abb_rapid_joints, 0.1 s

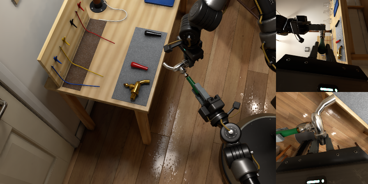R joints 2 129 1 131 -60 33 -41, 324 -460 163, 0 7 -100, 1 -100 -7, 20. L joints 81 -10 -102 97 13 -18 -23, 365 -346 167, 1 -100 0, 21 0 -98, 24. Torso joints 548. Camera 711 6 1231, -13 -39 -91, -87 48 -8
T_ROB_R: MoveAbsJ [1.8,129.3,0.7,130.9,-60.0,33.1,-41.0], vmax, fine, tool0;
T_ROB_R: g_MoveTo 20.2;
T_ROB_L: MoveAbsJ [81.3,-10.4,-102.5,97.1,12.9,-18.1,-22.5], vmax, fine, tool0;
T_ROB_L: g_MoveTo 23.7;
Set_torso [547.8];

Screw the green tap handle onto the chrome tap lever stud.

T_ROB_R: MoveAbsJ [1.9,129.2,0.7,130.9,-60.0,33.1,-41.0], vmax, fine, tool0;
T_ROB_R: g_MoveTo 0.0;
T_ROB_L: MoveAbsJ [87.1,-12.1,-109.3,96.9,19.9,-19.3,-48.7], vmax, fine, tool0;
T_ROB_L: g_MoveTo 0.0;
